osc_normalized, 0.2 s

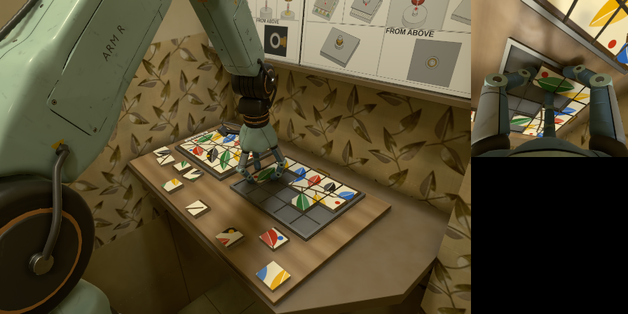R 512 59 837, 7 3 -100, 94 -33 5, 50, tips 0 -32 146, 29 16 146, -30 17 146. Base. Camera -68 -288 1294, 70 50 -51, 54 -84 -9

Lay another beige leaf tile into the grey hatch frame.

[0.000, 0.000, 0.000, 0.000, 0.000, 0.000, 0.26, 0.000, 0.000, 0.000, 0.000, 0.000, 0.000, 0.000, 0.000, 0.000, 0.000, 0.000, 0.000]
